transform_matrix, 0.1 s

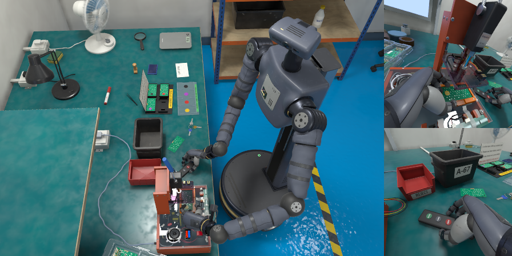R 511 9 17, 50 25 -83, 44 -90 -1, 25, tips 15 19 124, 15 72 126, 6 45 63, -10 43 56, -22 41 51. L 578 264 133, -22 -76 -61, -96 29 -2, 21, tips 15 -22 124, 16 -72 125, 6 -44 74, -10 -40 66, -21 -39 59. Base. Camera 758 838 1542, -19 -56 -81, -95 32 0
right matrix: 0.742 0.442 0.504 0.511 0.362 -0.897 0.254 0.009 0.565 -0.006 -0.825 0.017; gripper: 0.025; thumb: 0.015 0.019 0.124; index: 0.015 0.072 0.126; middle: 0.006 0.045 0.063; ring: -0.010 0.043 0.056; little: -0.022 0.041 0.051
left matrix: -0.190 -0.958 -0.215 0.578 -0.577 0.286 -0.765 0.264 0.794 -0.021 -0.607 0.133; gripper: 0.021; thumb: 0.015 -0.022 0.124; index: 0.016 -0.072 0.125; middle: 0.006 -0.044 0.074; ring: -0.010 -0.040 0.066; little: -0.021 -0.039 0.059
base: 0.000 0.000 0.000

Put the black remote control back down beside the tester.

right matrix: 0.741 0.443 0.505 0.510 0.362 -0.897 0.254 0.009 0.565 -0.006 -0.825 0.018; gripper: 0.031; thumb: 0.015 0.015 0.124; index: 0.015 0.078 0.126; middle: 0.006 0.044 0.069; ring: -0.010 0.041 0.060; little: -0.022 0.041 0.054
left matrix: -0.192 -0.958 -0.213 0.584 -0.599 0.286 -0.748 0.239 0.778 -0.016 -0.628 0.122; gripper: 0.025; thumb: 0.015 -0.019 0.124; index: 0.015 -0.074 0.125; ring: -0.010 -0.041 0.066; little: -0.021 -0.039 0.060
